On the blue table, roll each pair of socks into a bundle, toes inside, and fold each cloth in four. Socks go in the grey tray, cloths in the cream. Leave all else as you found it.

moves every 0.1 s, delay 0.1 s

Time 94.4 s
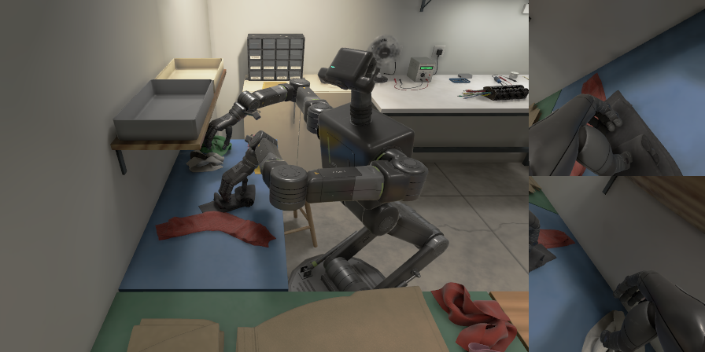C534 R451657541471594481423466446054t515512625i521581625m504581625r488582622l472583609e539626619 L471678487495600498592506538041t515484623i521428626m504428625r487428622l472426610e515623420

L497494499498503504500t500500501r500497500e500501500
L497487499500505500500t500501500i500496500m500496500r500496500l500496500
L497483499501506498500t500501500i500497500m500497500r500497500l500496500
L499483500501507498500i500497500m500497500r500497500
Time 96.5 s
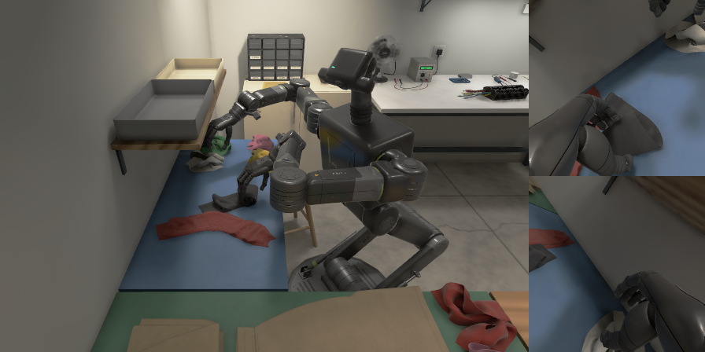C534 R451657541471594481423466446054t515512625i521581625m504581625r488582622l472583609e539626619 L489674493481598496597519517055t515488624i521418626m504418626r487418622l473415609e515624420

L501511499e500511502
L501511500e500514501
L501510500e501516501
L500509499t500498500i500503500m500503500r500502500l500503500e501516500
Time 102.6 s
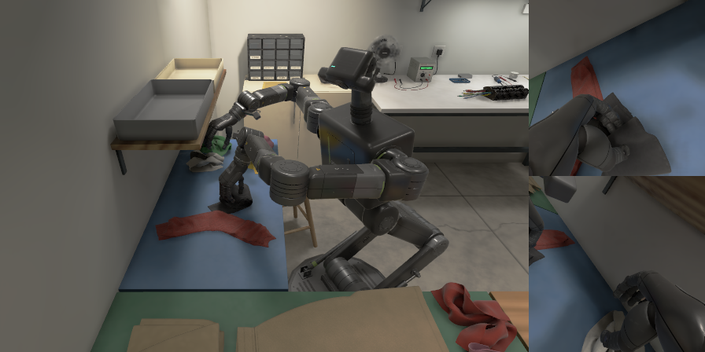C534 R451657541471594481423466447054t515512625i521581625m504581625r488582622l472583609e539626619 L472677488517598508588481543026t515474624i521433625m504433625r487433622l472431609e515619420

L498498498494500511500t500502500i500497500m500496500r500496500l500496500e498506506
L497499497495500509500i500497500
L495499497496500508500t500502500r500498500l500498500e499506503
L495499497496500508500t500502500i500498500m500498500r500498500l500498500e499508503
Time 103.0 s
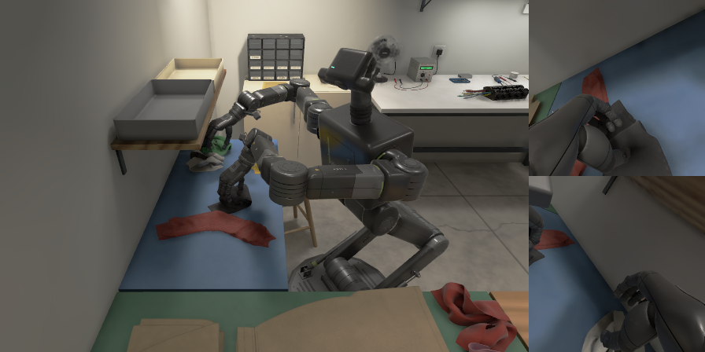C534 R451657541471594481423466446054t515512625i521581625m504581625r488582622l472583609e539626619 L470677486501600500590499544033t515477624i521429625m504429625r487429622l472427609e515620421

L496500497496500508500t500502500e499508503
L496499497497500508500t500503500i500498500m500497500r500497500l500497500e500505502
L497493497499501504500t501504500i500497500m500497500r500497500l500497500
L498486498500503500500
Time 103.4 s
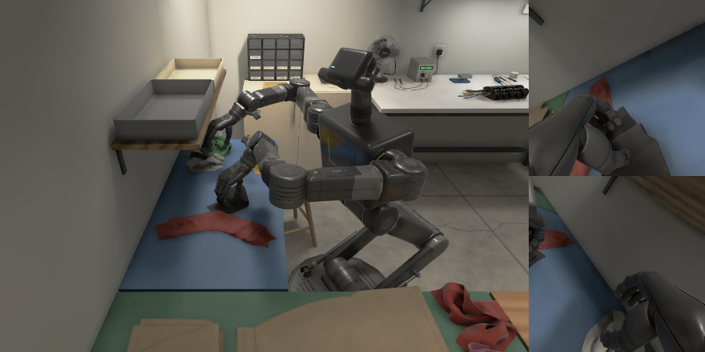C534 R451657541471594481423466447054t515512625i521581625m504581625r488582622l472583609e539626619 L467676485490599495589511543038t515480624i521427625m504427625r487426622l472424609e515623422

L497483498501504498500t501505500i500495500m500496500r500496500l500496500
L498482499501504498500t500502500i500497500m500498500r500498500l500497500
L506486503501504498500t500502500i500497500m500497500r500497500l501497500
L515489508501504498500t500501500i500498500m500498500r500498500l501498500
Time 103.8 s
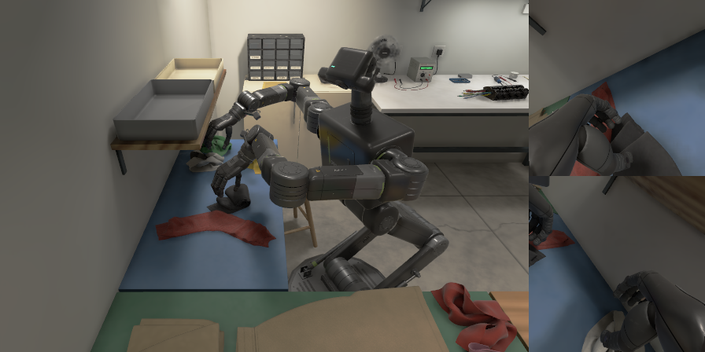C534 R451657541471594481423466447054t515512625i521581625m504581625r488582622l472583609e539626619 L466671485492600496592509539046t515484624i521423625m504423625r487423622l472421609e515620420

L519492510500504499500t500502500m500498500r500497500l500498500
L520492510500504499500i500498500m500498500l500498500
L519492509501504499500m500498500
L518492509501504499500
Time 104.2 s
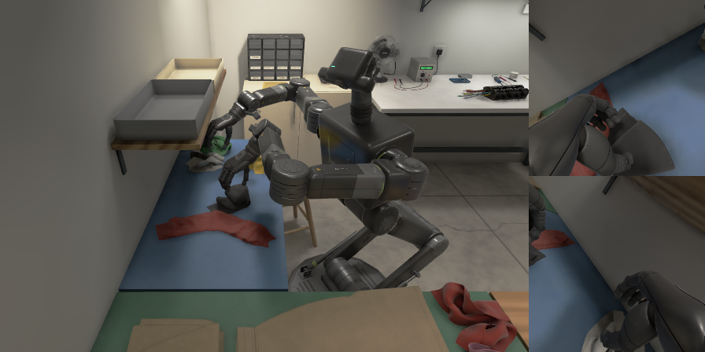C534 R451657541471594481423466446054t515512625i521581625m504581625r488582622l472583609e539626619 L473667489494600497594507534050t515486624i521421625m504421625r487420622l472418609e515619420

L511494505
hold
L501499500
hold
hold
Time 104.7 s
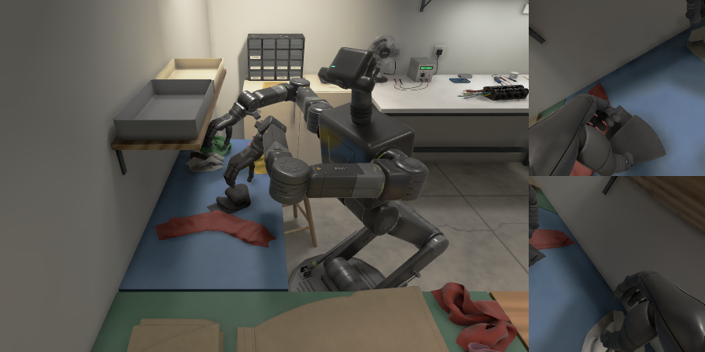C534 R451657541471594481423466446054t515512625i521581625m504581625r488582622l472583609e539626619 L477665492495600498595505530051t515486624i521420625m504420625r487420622l473417609e515618421

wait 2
L506508497499500504500t500502500i500498500m500499500r500498500l500499500e500499500
L510517494497500508500t500503500i500497500m500498500r500497500l500498500
L512520493497500509500l500498500
L511519494498500509500e499515500
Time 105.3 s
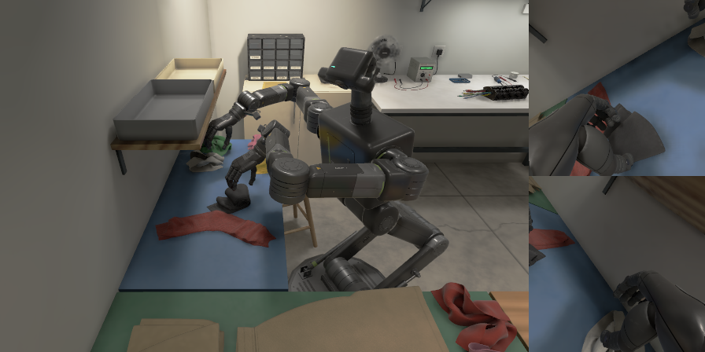C534 R451657541471594481423466446054t515512625i521581625m504581625r488582622l472583609e539626619 L479669490489599496595511530054t515487624i521419625m504419625r487418622l472416609e515618420

L507516496e499519501
L503512498499500502500e499518502
L501511499e499516502
L501510500e500516502
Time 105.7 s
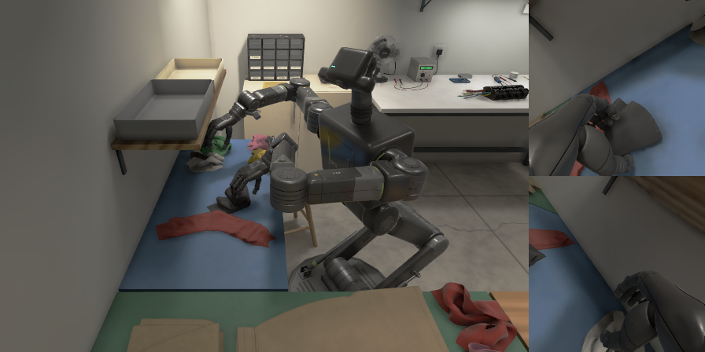C534 R451657541471594481423466446054t515512625i521581625m504581625r488582622l472583609e539626619 L482676489481598494593520530056t515489624i521418625m504418625r487417622l472415609e515625420

L501510500e500516501
L501510499t500497500i500503500m500503500r500503500l500502500e500515501
L499506499t500495500i500502500m500501500r500506500l500506500e501513500
L498501499500500501500t500497500m500502500r500502500l500501500e501510501
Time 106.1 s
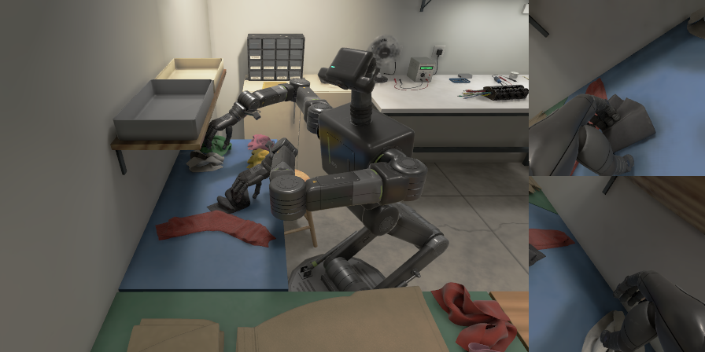C534 R451657541471594481423466446054t515512625i521581625m504581625r488582622l472583609e539626619 L482681489481598494593520530056t515488624i521417625m504418625r487417622l472416609e515632420

L498501498t500496500i500505500m500505500r500504500l500503500
L498501498500500501500i500502500m500501500r500504500l500504500
L497500498t500492499i499504500m500502500
L497500498t500490499i499505500m500502500r500504500l500504500
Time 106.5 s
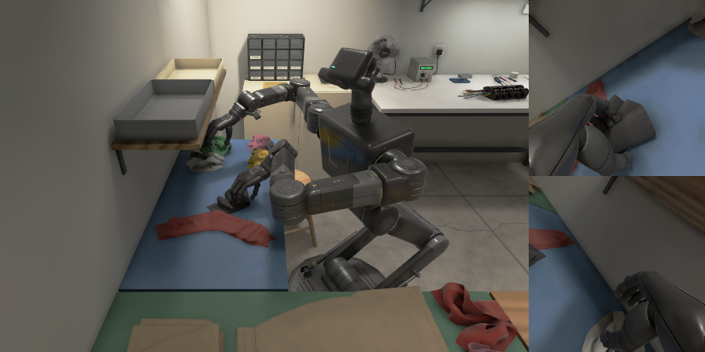C534 R451657541471594481423466446054t515512625i521581625m504581625r488582622l472583609e539626619 L480681488479598493593522530047t515484624i521421625m504422625r487423622l472420609e515634420

L497499498501500497500t500487498i500507499m500504499r500503500l500503500
L497498498502500493500t501488498i500508499m500505499r500504500l500504500
L497498498503500490500t501490498i500507499m500505500r500504500l500504500
L497498498503500489500i500507499m500504500r500504500l500504500
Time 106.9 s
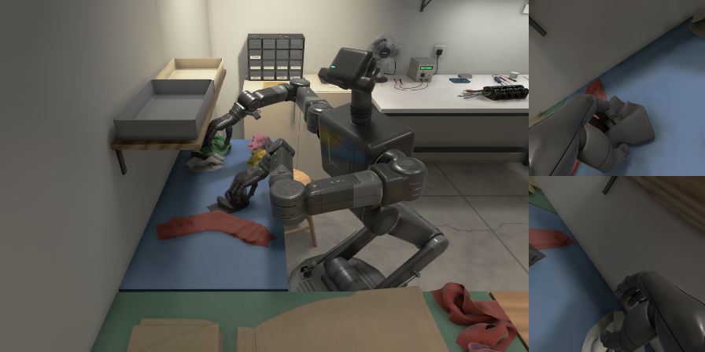C534 R451657541471594481423466447054t515512625i521581625m504581625r488582622l472583609e539626619 L479681488481598494593520530033t515473623i521426625m504425624r487426622l472425609e516634419

L497498498503500489500t500495499i500506499m500504500r500504500l500504500
L497498498504500490500i500506500m500504500r500504500
L498498498504500491500t500496499i500505500l500503500e500496497
L498499498503500491500t500495499i500505499m500503500r500503500l500503500
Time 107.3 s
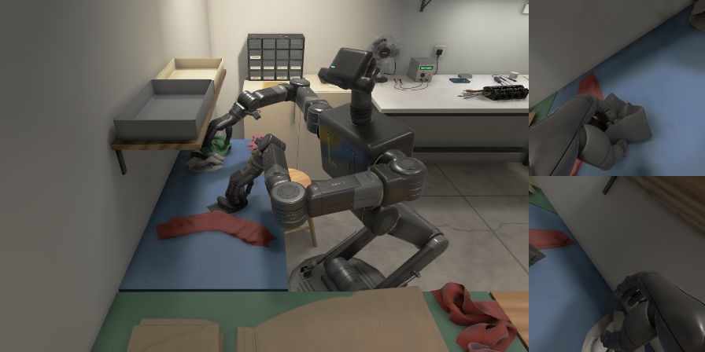C534 R451657541471594481423466447054t515512625i521581625m504581625r488582622l472583609e539626619 L478680488498600499595502531020t516466622i521432624m504431624r487432622l472430609e516635417

L498499499503501491500i500505499m500503500r500503500l500503500e500492499
L499499499503501491500t500495499e500490499
L499499498503500492500t500495499i500504500m500502500r500502500l500502500e499491501
L498500498503500492500i500505500m500502500r500502500l500502500e499493501
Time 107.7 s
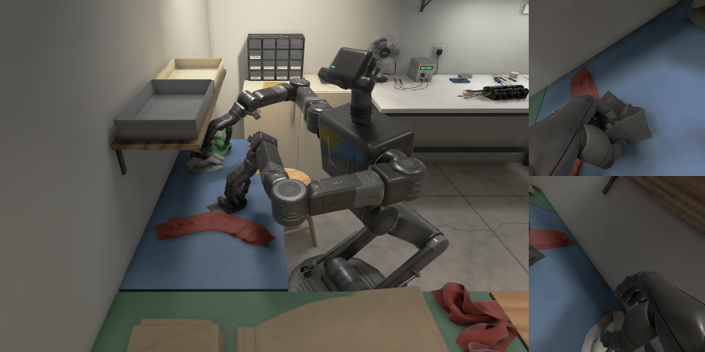C534 R451657541471594481423466447054t515512625i521581625m504581625r488582622l472583609e539626619 L477679487510599503595489530015t516464622i521435624m504434624r487435622l472433609e516631416

L498500498503500491500t500494499m500502500l500502500
L499499499503500492500i499505499m500503500r500502500l500502500e499494503
L500500499502500495500t500493498m500503500r500503500l500502500
L503499500501500497500t500492498i500505499m500503500l500502500
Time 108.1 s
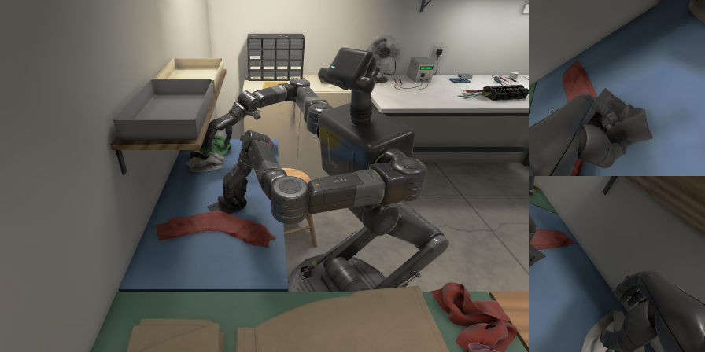C534 R451657541471594481423466446054t515512625i521581625m504581625r488582622l472583609e539626619 L476679487520598507593478529013t516464622i521437625m504435624r487437622l472435609e516629416

L510494504502498494500i500505499e499492505
L516489508503495489500l500502500e499483506
L519485510504494487500t500491497i500506498m500503499r500502500e499481508
L518486509505494487500e499483506
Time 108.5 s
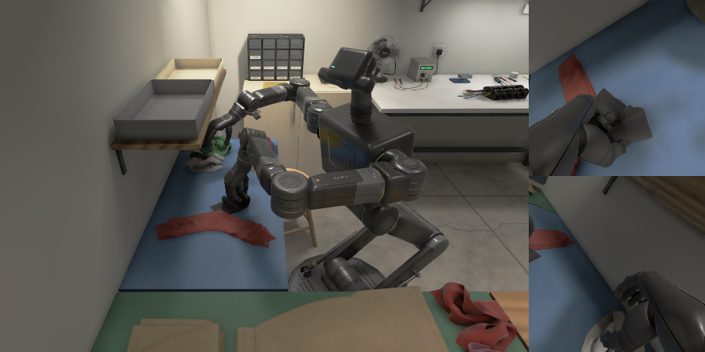C534 R451657541471594481423466447054t515512625i521581625m504581625r488582622l472583609e539626619 L480676489530595511589468532012t516464623i521437625m504437625r487439622l472438609e516625417

L505490502506494488500l501501500e500488503
L491497494506494488500e500500501
L484500489506494487500e499507502
L484503489506494487500
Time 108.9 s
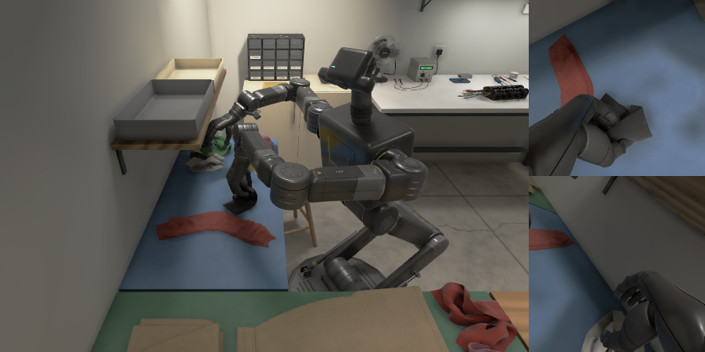C534 R451657541471594481423465447054t515512625i521581625m504581625r488582622l472583609e539626619 L482672491546586521578450536011t516464623i521438624m504438624r487441622l473439609e516620418

L485505491505495490500
L488508492504496493500i499505499
L489510492503497495500
L490509492503497496500
